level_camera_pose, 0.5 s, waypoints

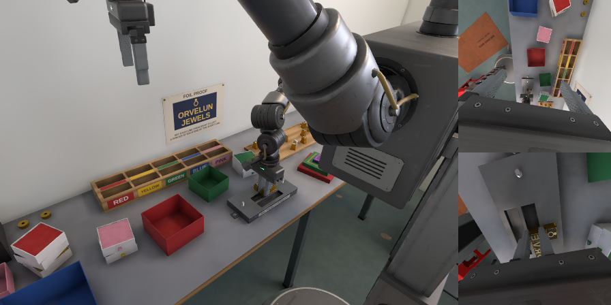R 153 660 760, 0 100 0, -65 0 76, 18. L -177 177 552, 0 100 0, -49 0 87, 110. Base. Camera 703, 2 55 83, 100 -4 0
R538665440500600500435500576018 L456544388500600500451500587110 B500500500

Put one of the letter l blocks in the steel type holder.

R539660441500600500437500577022
